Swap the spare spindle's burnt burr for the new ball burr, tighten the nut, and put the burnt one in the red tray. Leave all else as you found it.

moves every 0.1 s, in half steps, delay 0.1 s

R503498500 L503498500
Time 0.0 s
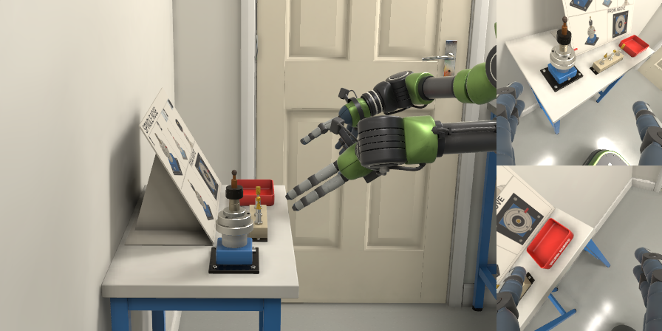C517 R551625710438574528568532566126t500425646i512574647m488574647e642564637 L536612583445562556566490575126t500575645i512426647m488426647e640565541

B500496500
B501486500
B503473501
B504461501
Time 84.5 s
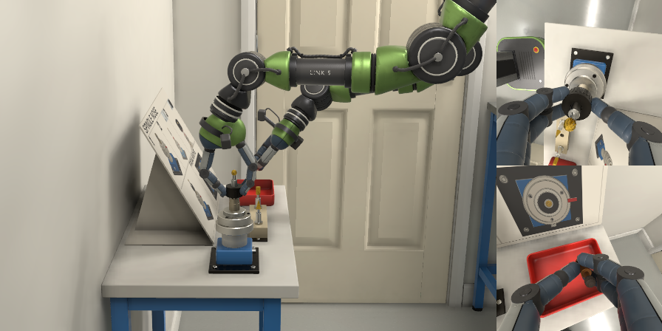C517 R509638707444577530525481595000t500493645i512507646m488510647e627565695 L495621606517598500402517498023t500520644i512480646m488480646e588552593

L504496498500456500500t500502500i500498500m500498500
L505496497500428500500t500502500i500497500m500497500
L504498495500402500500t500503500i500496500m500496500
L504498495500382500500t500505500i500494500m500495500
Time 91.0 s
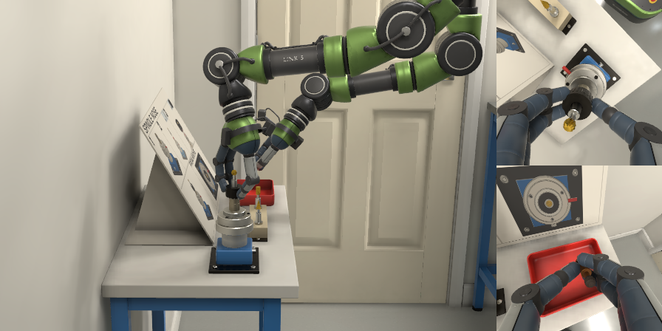C517 R509638707444577530525481595000t500493645i512507646m488510647e627565695 L496621605492598516550518415023t500521643i512481645m488480646e575541597

L498496499497646503500
L500498500499646502500
L499498502500646503500
L500498503500644503500
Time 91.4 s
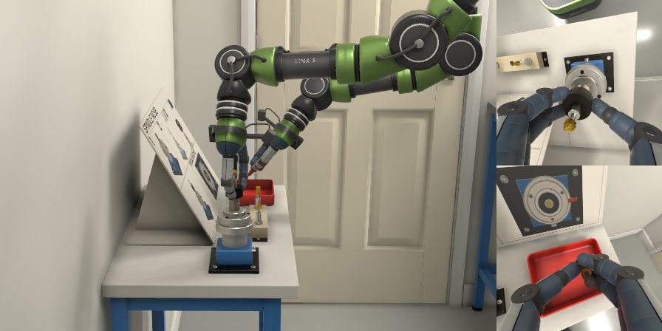C517 R509638707444577530525481595000t500493645i512507646m488510647e627565695 L496621605505598518479518404023t500521643i512481646m488480646e581547596

L500498503500642503500
L500498503500626503500
L502498501500606503500
L502496501502578501500
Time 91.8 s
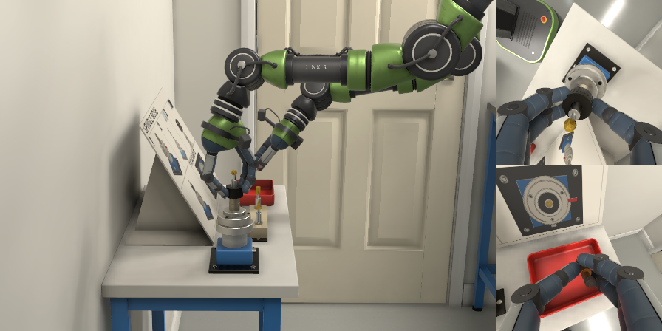C517 R509638707444577530525481595000t500493645i512507646m488510647e627565695 L495621605517598506410518459023t500521643i512481645m488480646e586550594

L503496500502554501500
L503496500503532500500
hold
hold
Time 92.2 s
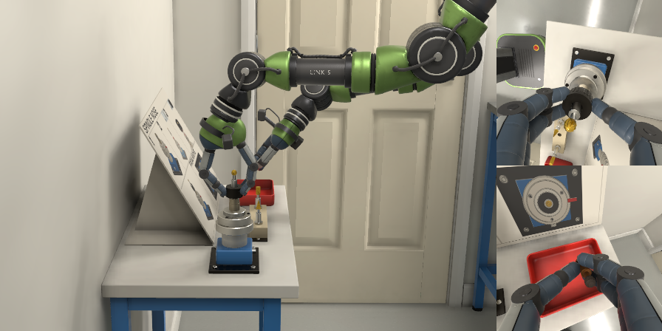C517 R509638707444577530525481595000t500493645i512507646m488510647e627565695 L495621605517598500402517496023t500521643i512481645m488480646e588552593

hold
hold
L504496498500498500500t500476489i500520492m500520492
L504498498500494500500t500491497i500507498m500507498
L504498498500478500500t500501500i500499500m500499500
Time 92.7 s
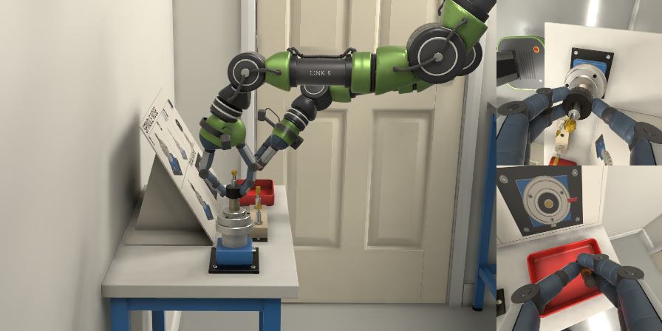C517 R509638707444577530525481595000t500493645i512507646m488510647e627565695 L495621605518598500402518498024t500521643i512481646m488480646e588552593

L503498497500456500500t500502500i500498500m500498500
L504498495500428500500t500503500i500497500m500497500
L504498495500402500500t500502500i500497500m500497500
L505498497500382500500
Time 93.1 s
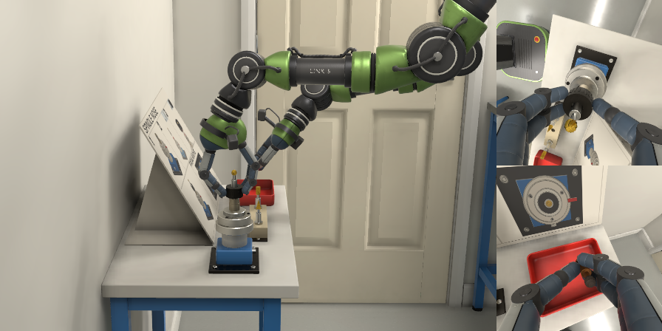C517 R509638707444577530525481595000t500493645i512507646m488510647e627565695 L495621605517598504404518476030t500524644i512478646m488477646e588551594

L504498498500368500500t500501500
L503498497498360499500
L503498497497356500500
L504498498497356500500i500498500m500498500
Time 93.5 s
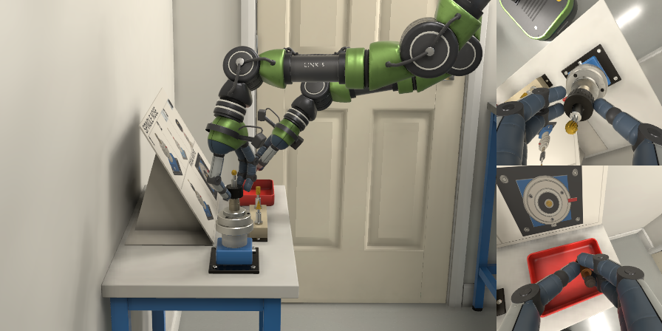C517 R509638707444577530525481595000t500493645i512507646m488510647e627565695 L496621605510598515445519419033t500526644i512476646m488475646e584549595

L507498498497356500500t500501501i500497500
L507498498498358499500t500502501m500497500
L507496498500358500500t500502501
L506496499500358500500t500502501i500498501
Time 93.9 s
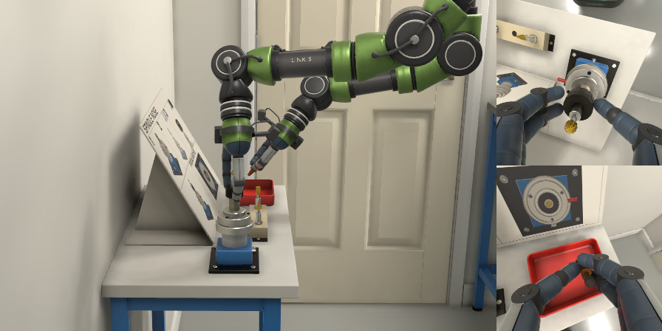C517 R509638707444577530525481595000t500493645i512507646m488510647e627565695 L496621605497598518514518403036t500527644i512474646m488474646e578544597

L506498499500356497500
L504498501500356497500
L504498501501356498500
L504498501501358498500
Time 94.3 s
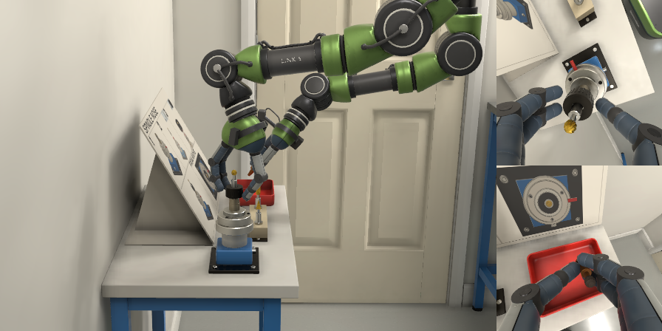C517 R509638707444577530525481595000t500493645i512507646m488510647e627565695 L496621606484598508587518455040t500529645i512472647m488472646e572539596

L504496501501358498500
L504496501501358498500
L504498501501356498500
L502498501501356498500
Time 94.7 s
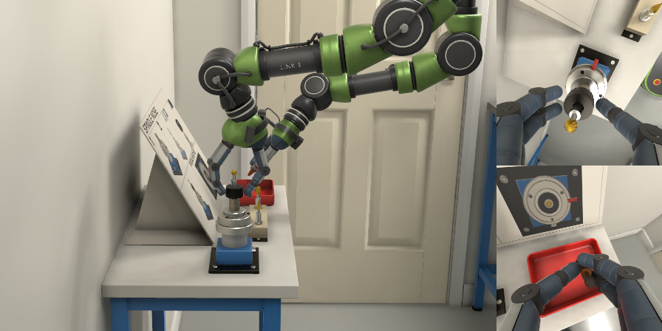C517 R509638707444577530525481595000t500493645i512507646m488510647e627565695 L496621606482598495595518525040t500529645i512472647m488472646e572540593

L500498503502356501500
L500498500502356501500
L500498500502356501500
L500498500502358501500
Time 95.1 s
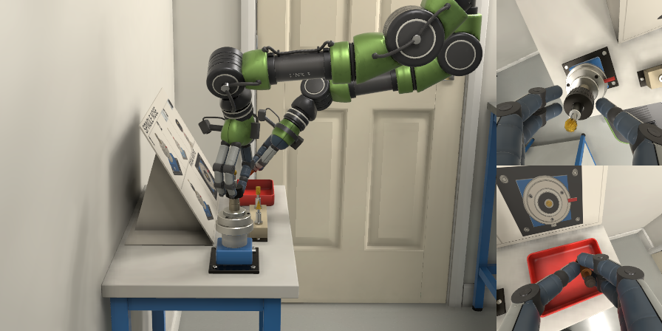C517 R509638707444577530525481595000t500493645i512507646m488510647e627565695 L496621606492598484545518588040t500529645i512472647m488472646e578544591

L500498500502358501500
L500498500502358501500
L498498499502360501500
L500500500502374501500
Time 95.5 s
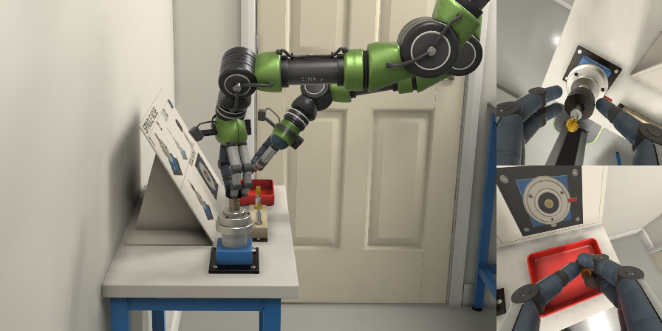C517 R509638707444577530525481595000t500493645i512507646m488510647e627565695 L496620606509598484455519587040t500529645i512472647m488472646e584549591

L498498499500394503500
L500498500500422503500
L501498498500446503500
L503498500500470500500
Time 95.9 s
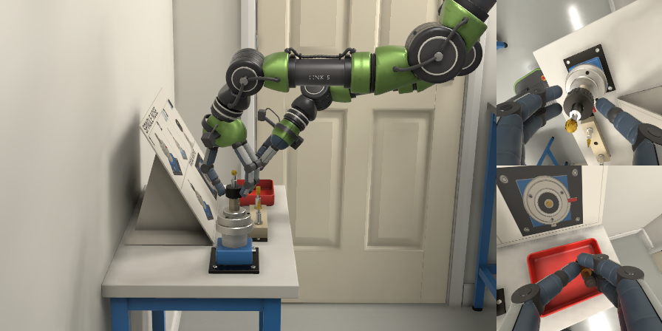C517 R509638707444577530525481595000t500493645i512507646m488510647e627565695 L495621605516598493411518542040t500529645i512472647m488472646e587551592

L503498500500486500500
hold
hold
hold
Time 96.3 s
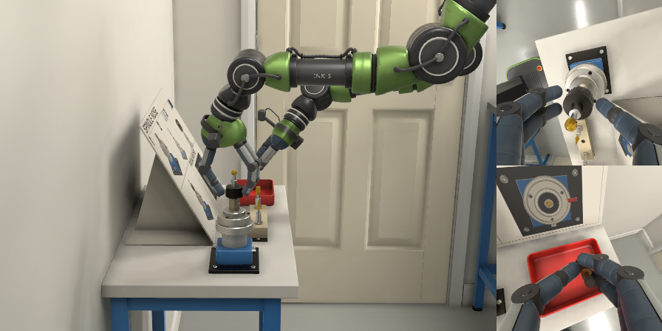C517 R509638707444577530525481595000t500493645i512507646m488510647e627565695 L495620606517598495406517529040t500529645i512472647m488472646e588552592

L503500500t500496500i500505500m500503501
Lt500490500i500511500m500510501
L504500498500502500500t500491498i500507498m500506499
Lt500498500i500503500m500503500
L504498498500504500500t500496499i500504499m500504499
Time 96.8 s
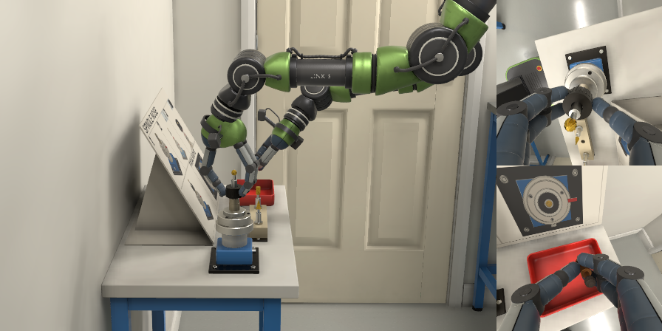C517 R509638707444577530525481595000t500493645i512507646m488510647e627565695 L495621606517598495406517530029t500523645i512478647m488478647e588552592

L503498500500506500500t500482494i500515496m500514496
L503498500500520500500t500469485i500525490m500524490
L503498500500536500500t500464480i500528487m500527488
L503498500500562500500t500466481
